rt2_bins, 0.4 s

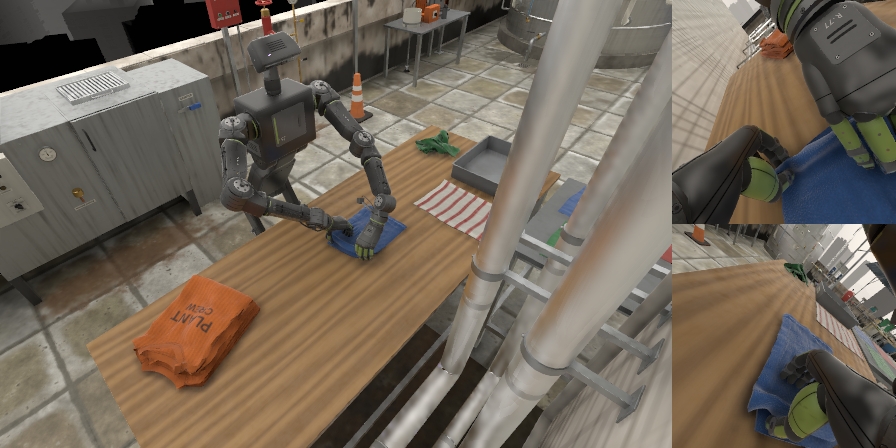R 432 -69 20, 1 7 -100, 5 100 7, 55, tips 15 11 125, 21 82 126, 4 82 125, -13 82 122, -28 84 109. L 577 -69 26, -1 0 -100, -10 100 0, 4, tips 17 -41 122, 21 -60 125, 4 -61 125, -13 -55 122, -27 -57 110. Base. Camera 1228 -813 1113, -54 49 -68, 70 71 -4

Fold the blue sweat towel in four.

0 128 128 126 128 128 128 119 128 131 128 128 127 128 128 127 128 128 123 128 128 124 128 128 128 128 128 128 128 255 128 128 128 128 128 128 128 128 128 128 128 128 128 128 128 128 128 128
